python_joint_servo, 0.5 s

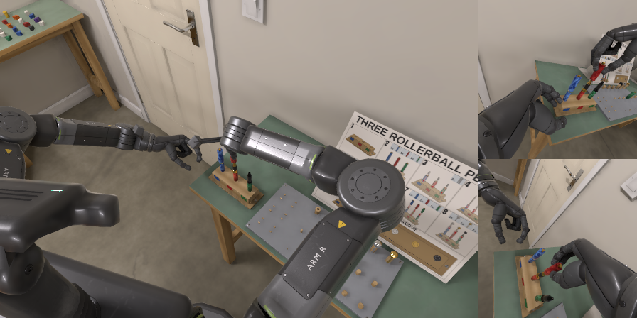R joints 117 30 -113 103 73 -51 60, 540 -50 170, 3 1 -100, 92 39 3, 9, tips 14 36 124, 24 61 125, 7 60 125, -10 43 56, -22 42 51. L joints 108 35 -143 82 36 34 121, 535 91 81, -34 -75 -57, -91 42 -1, 29, tips 15 -25 125, 24 -69 126, 6 -69 126, -10 -40 66, -21 -39 59. Torso joints 244. Base. Camera 17 -259 868, 57 21 -79, 29 -96 -5
right.servo_j([2.044, 0.519, -1.969, 1.794, 1.267, -0.888, 1.050])
right.gripper.move(0.009)
right.move_thumb(0.014, 0.036, 0.124)
right.move_index(0.024, 0.061, 0.125)
right.move_middle(0.007, 0.060, 0.125)
right.move_ring(-0.010, 0.043, 0.056)
right.move_little(-0.022, 0.042, 0.051)
left.servo_j([1.885, 0.607, -2.496, 1.438, 0.622, 0.602, 2.108])
left.gripper.move(0.029)
left.move_thumb(0.015, -0.025, 0.125)
left.move_index(0.024, -0.069, 0.126)
left.move_middle(0.006, -0.069, 0.126)
left.move_ring(-0.010, -0.040, 0.066)
left.move_little(-0.021, -0.039, 0.059)
torso.move(0.244)
base.move(0.000, 0.000, 0.000)

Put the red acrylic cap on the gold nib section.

right.servo_j([2.027, 0.534, -2.012, 1.839, 1.148, -0.838, 1.148])
right.gripper.move(0.000)
right.move_thumb(0.016, 0.056, 0.117)
right.move_index(0.022, 0.051, 0.122)
right.move_middle(0.006, 0.050, 0.121)
right.move_little(-0.021, 0.042, 0.051)
left.servo_j([1.892, 0.608, -2.498, 1.442, 0.621, 0.600, 2.111])
left.gripper.move(0.030)
left.move_index(0.023, -0.069, 0.126)
left.move_ring(-0.010, -0.041, 0.066)
left.move_little(-0.021, -0.040, 0.059)
torso.move(0.242)
